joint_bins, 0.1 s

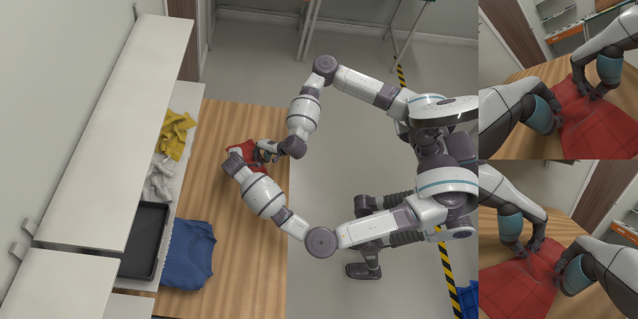R joints 124 33 -101 111 47 -98 131, 767 -84 801, 18 6 -98, 66 -74 7, 0, tips 24 51 150, 31 71 153, 6 72 153. L joints 104 23 -64 70 95 -69 -32, 862 -32 802, -14 -11 -98, -30 95 -6, 0, tips 23 -52 151, 30 -72 154, 7 -71 153. Torso joints 295. Base. Camera 852 932 2194, 1 -59 -81, -99 -10 7

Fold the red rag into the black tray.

129 129 129 129 129 127 128 0 128 128 128 128 128 128 128 128 128 129 128 128 129 128 127 129 0 128 128 128 128 129 128 128 128 128 128 128 128 128
